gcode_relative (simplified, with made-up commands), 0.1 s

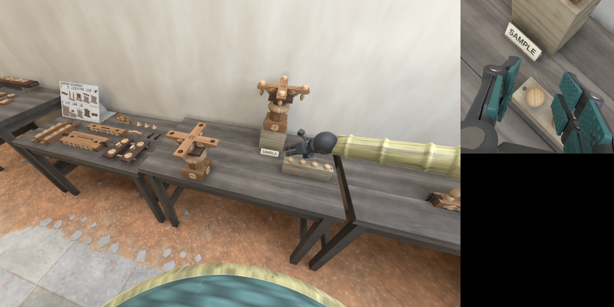R 836 -201 151, 62 26 -74, 38 -92 -1, 50. Base. Head 9 43. Camera 132 12 735, 73 12 -68, 16 -99 0

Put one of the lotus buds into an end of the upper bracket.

G91 G1 X3.6 Y-1.7 Z-7.9
